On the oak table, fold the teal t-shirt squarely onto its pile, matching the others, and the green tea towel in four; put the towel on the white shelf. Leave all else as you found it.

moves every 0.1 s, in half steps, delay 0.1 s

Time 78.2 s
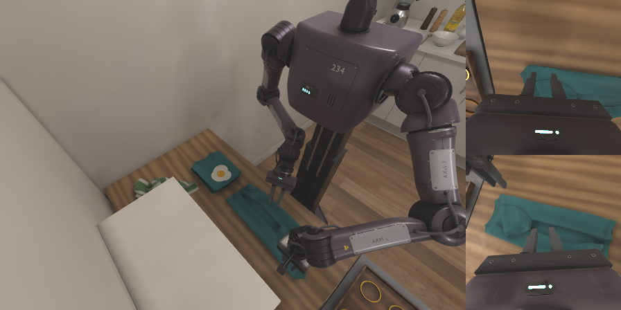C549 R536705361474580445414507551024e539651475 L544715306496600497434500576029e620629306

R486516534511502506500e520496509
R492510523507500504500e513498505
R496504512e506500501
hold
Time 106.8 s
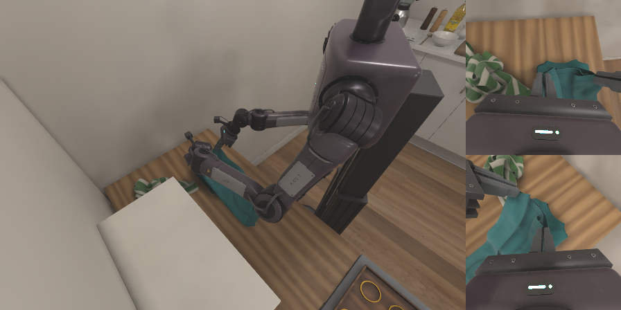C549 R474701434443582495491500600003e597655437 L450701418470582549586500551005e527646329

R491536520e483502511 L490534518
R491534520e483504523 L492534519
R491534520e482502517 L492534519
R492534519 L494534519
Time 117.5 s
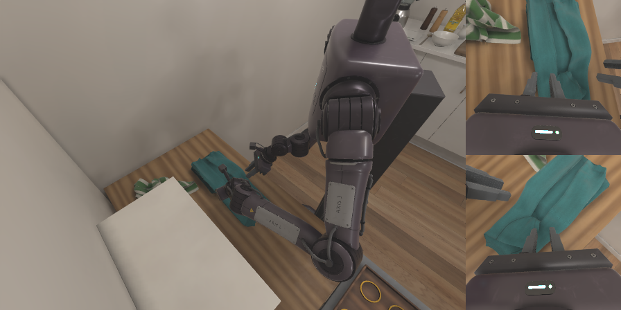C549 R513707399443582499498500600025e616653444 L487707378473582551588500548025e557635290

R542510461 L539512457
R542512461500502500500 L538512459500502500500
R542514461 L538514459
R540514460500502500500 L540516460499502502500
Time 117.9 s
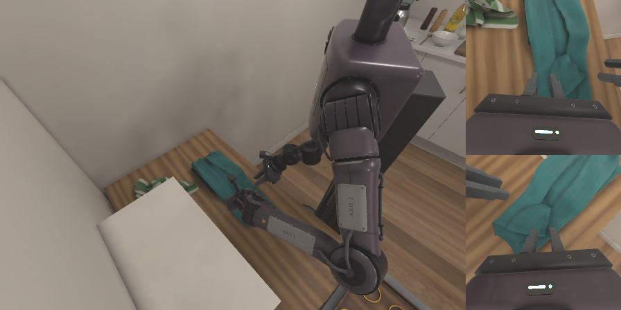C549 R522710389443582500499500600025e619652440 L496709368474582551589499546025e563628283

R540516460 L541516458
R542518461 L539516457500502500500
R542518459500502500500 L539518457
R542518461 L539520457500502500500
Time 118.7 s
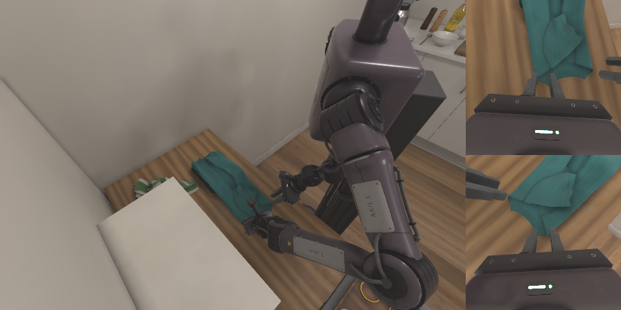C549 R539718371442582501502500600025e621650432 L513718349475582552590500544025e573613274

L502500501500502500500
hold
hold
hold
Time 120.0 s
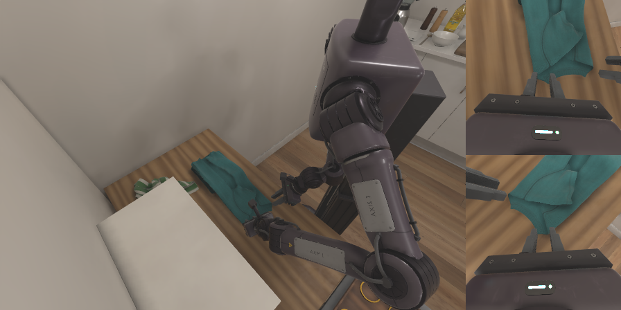C549 R539720371443582503503499600025e609654437 L513719349475582552590500544025e573614275

R492522502503506499500 L497522510498502504500
R495520502503504499500 L498520508
R496520503 L498518508499502502500
R496518503500502500500 L499516506
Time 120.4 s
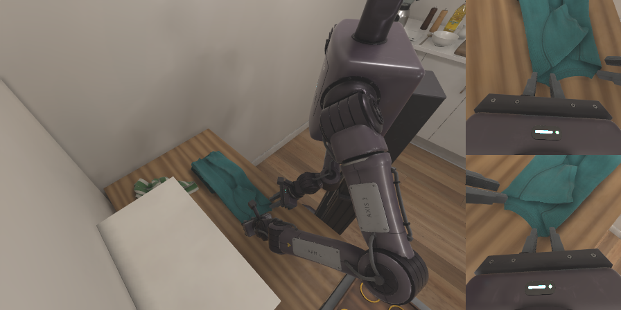C549 R537725371443582508508496600025e607654433 L512725351473582551591503542025e573619278

R497514501 L502514505
R497512501 L501514503
R499512502e487502500 L502512501
R500510500e486502501 L502510501
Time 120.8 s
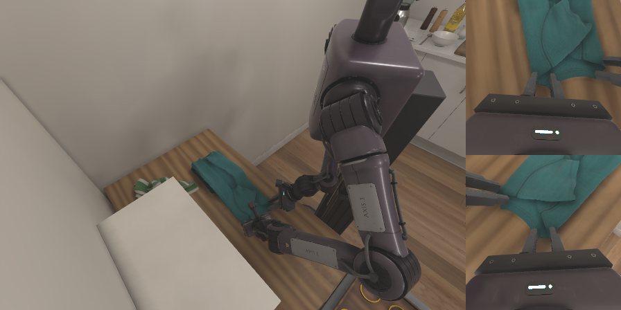C549 R536729371443582508509496600025e606653432 L511729352473582551591504541025e573622279

R501508503 L501508503
R501504503500500500497 L501504503500500500497
R501502503500500500509 L502502501500500500490
L503502499499500502490
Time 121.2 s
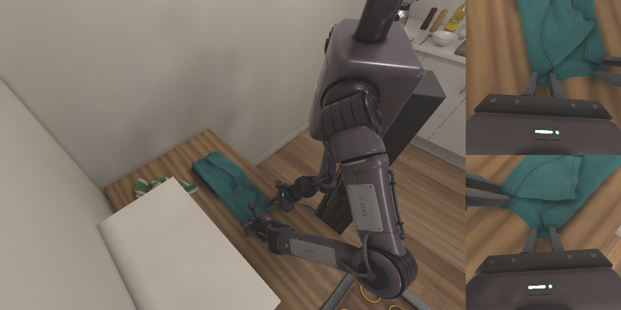C549 R536730371443582508508496600025e605654432 L511730352473581551591504542025e573623280

hold
L500502500498498499509
hold
hold
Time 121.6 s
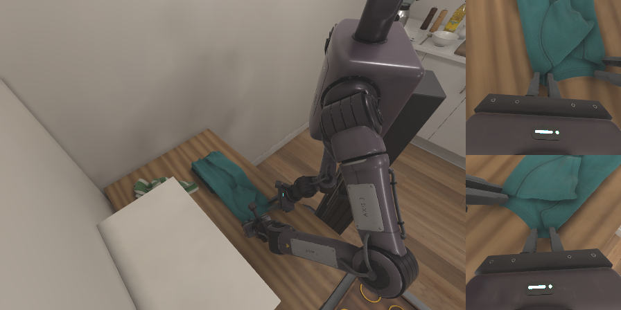C549 R536730371443582508509496600024e605654432 L511730352473581551591504542015e573623280

hold
hold
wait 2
R503502504500500500497 L503502499500500500497
hold
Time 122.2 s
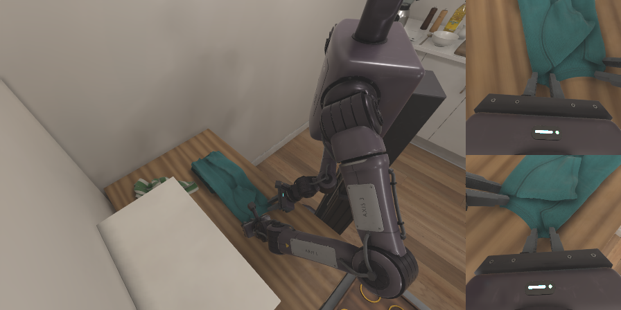C549 R535730371443582508509496600024e605654432 L511730352473582551591504542024e573623280

hold
L503502499497502501508
R502502501
hold
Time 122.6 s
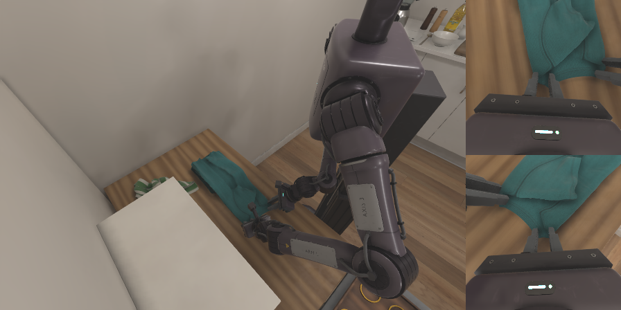C549 R536730371443582508509496600021e605654432 L511730352473581551591504542021e573623280

R502502501500500500496 L503502499498500499497
hold
R503502499501500498495e487502502 L504502500500500500490
Re482504504 L504502500500500500490
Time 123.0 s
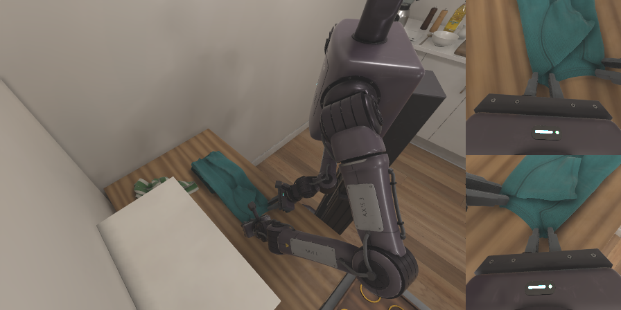C549 R535730371443581508509496600017e605654432 L511730352473582551591504542022e573623280

R500504500500500500497 L504502500498500499491
R501504498e489502503 L502502501
R501502498500500500497e486502504 L504502502499500502494
Re486500504 L504502500500500500494
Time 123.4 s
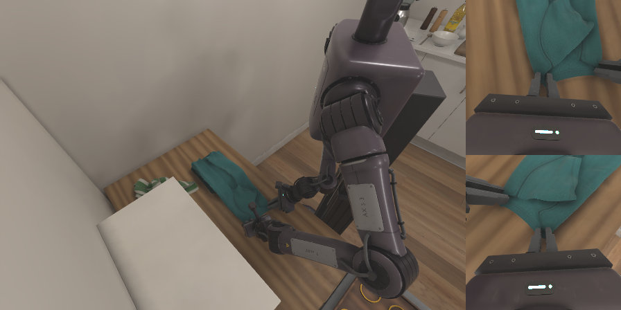C549 R536730371443581509509496600009e601654433 L512730353473582551591504542012e573623280

R503504499 L504502500
R503504499e489502503 L504502502
R503502499e488502505
hold
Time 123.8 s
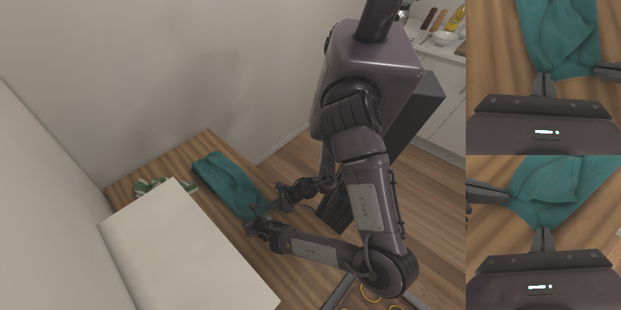C549 R535730370442581509509496599004e599654433 L512730353473581551591504542004e574623280

hold
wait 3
R499498502 L502498501
R498494504 L500492504
R496490507 L496488507
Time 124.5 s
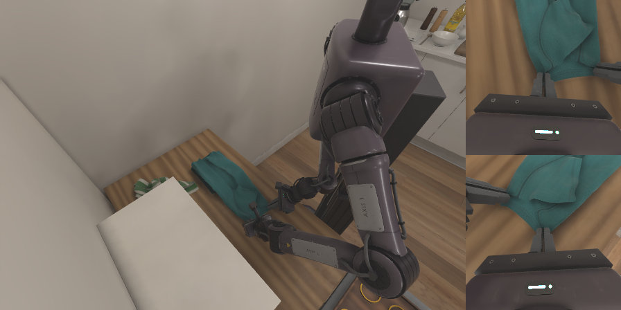C549 R535730370443581509509495600003e598655434 L512730353473582551591504542004e574623280

R495484509498500499495 L495484509
R493480512 L494480511
R492476514498500499500 L493476512498498499500
R490472515496500498500 L490472515495500497500
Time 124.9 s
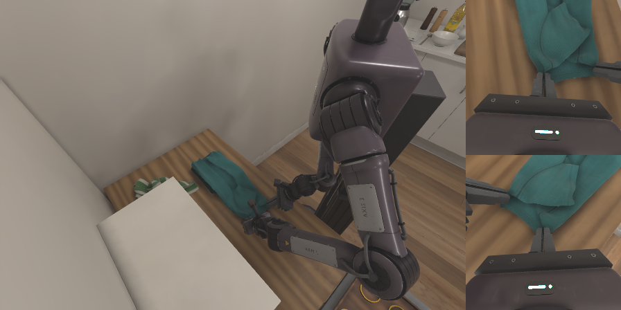C549 R534727372443582508509496600003e598655436 L511727354473582551591504542004e573622280

R489470517496502495500 L489470517495500497500
R486468517496502495500 L486466517495500497500
R485466519494502494500 L485466519494500494500
R487466520494502494500 L485466519492498493500
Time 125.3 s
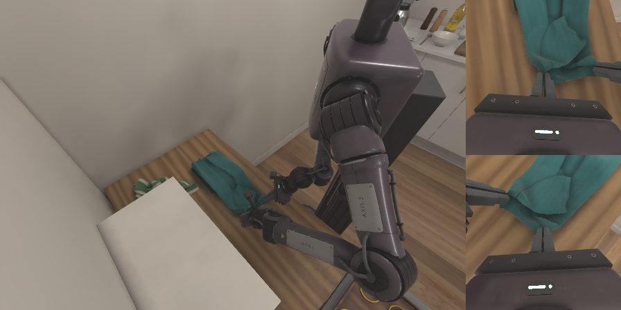C549 R531720375446584506509499600002e598656441 L508720358475584548591503542004e571621279

R487468520493502496500e491502525 L487468520492498493500
R486470517493502496500 L488470518494500494500
R488474518492502493500 L488472518494500494500
R488474518492502493500 L488474518492500493500
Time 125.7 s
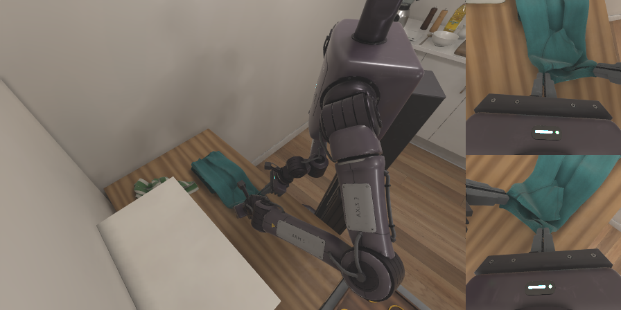C549 R528713379449586502511504599002e596656447 L505713362479588543590501543004e566623279

R488474518492502493500 L490474519491500491500
R488474518490502493500 L487474520491498491500
R488476518490502493500 L487474520490498493500
R488476518490502493500 L487476520490500493500
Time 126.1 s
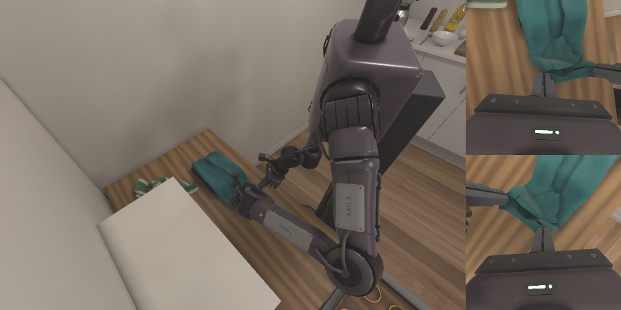C549 R524708383454589497513510599002e597656451 L501708366484591537590498543004e559627282

R488476518489504492500 L488476518491500491500
R488476518489504492500 L488476518490498490500
R489478517488502493500 L488478518490498490500e441518534
R493488512493502496500 L493486512492500493500e456506519
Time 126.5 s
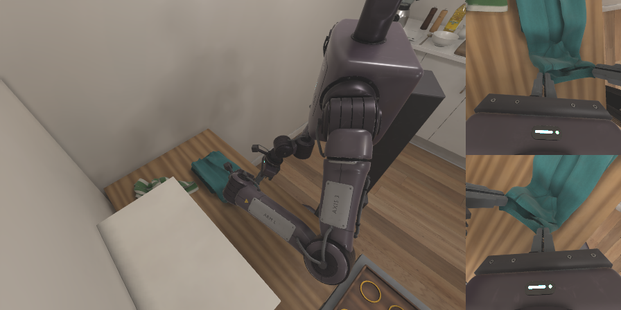C549 R521702387460591491516517597002e600656453 L498703370490595530590496544004e550633289

hold
hold
hold
hold
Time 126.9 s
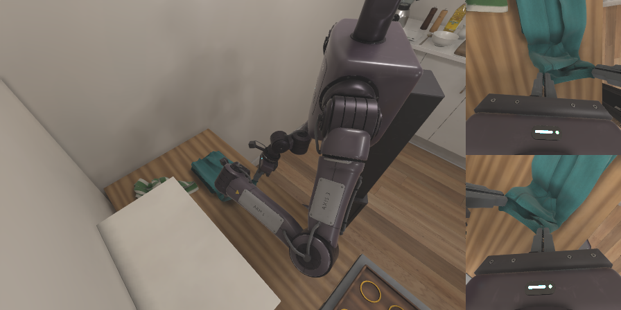C549 R520701389462592488517519597002e602656453 L497701371493596527589494544004e545634291

hold
R501498503
B501499500
B506496500
